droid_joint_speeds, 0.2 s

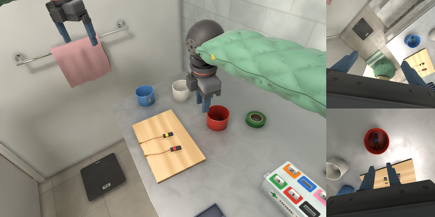R joints 106 40 -101 100 -79 87 -71, 795 -151 116, 1 0 -100, -77 -64 0, 30. L joints 116 46 -100 91 -72 98 -135, 825 283 271, 0 0 -100, 0 -100 0, 110. Torso joints 557. Camera 374 -254 542, 61 35 -71, 40 -91 -12

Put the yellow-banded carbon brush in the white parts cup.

[-0.02, -0.14, 0.01, 0.28, -0.01, -0.08, 0.45, 0.69, 0.00, 0.00, 0.00, 0.00, 0.00, 0.00, 0.00, 0.00, 0.000]
